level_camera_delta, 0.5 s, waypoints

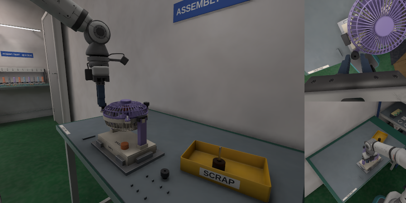R -179 105 518, 0 100 0, 43 0 -90, 26. Base. Camera 275, 0 19 98, 100 -1 0

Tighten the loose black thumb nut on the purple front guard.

R500500505500610500484
